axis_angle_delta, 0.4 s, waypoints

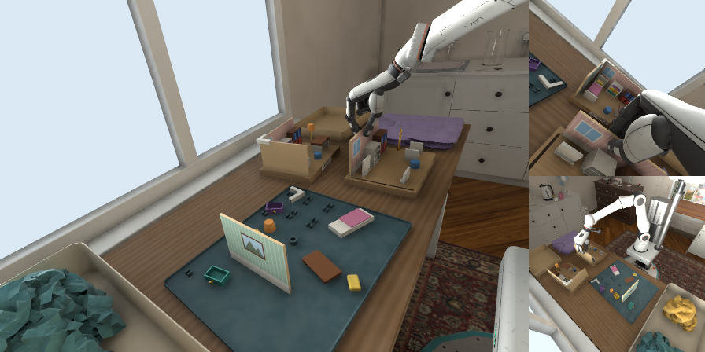R 583 -320 146, 7 -6 -100, 100 2 7, 1, tips 20 55 177, 33 77 178, 8 77 179, -15 61 79, -31 60 72. Base. Camera 267 529 486, 60 -65 -47, -78 -61 -14

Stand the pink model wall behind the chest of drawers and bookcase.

position: 0.0 -0.3 0.0; rotation: -0.99 0.12 0.03 0.4; gripper: 0.0; thumb: 0.1 1.8 -0.6; index: -0.2 -0.9 -0.3; middle: -0.1 -0.9 -0.4; ring: 0.0 0.0 0.0; little: 0.1 -0.1 0.0
base: 0.0 0.0 0.0
